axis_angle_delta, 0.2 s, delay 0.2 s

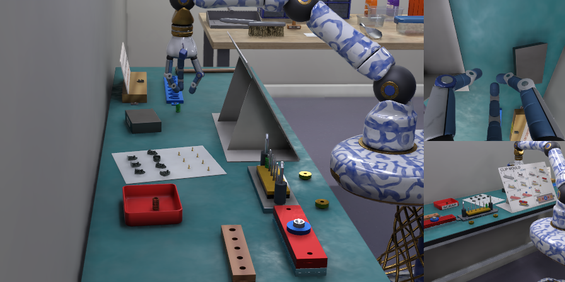R 606 -217 120, 1 0 -100, 78 -62 1, 22, tips 0 -34 147, 11 6 146, -10 6 146. Base. Camera 958 1607 623, -22 -91 -34, -97 23 2

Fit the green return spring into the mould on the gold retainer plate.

position: 0.0 0.0 0.0; gripper: 2.2; thumb: 0.0 -0.1 0.0; index: 0.0 0.0 0.0; middle: 0.1 0.1 0.0
base: -0.6 -9.0 0.1
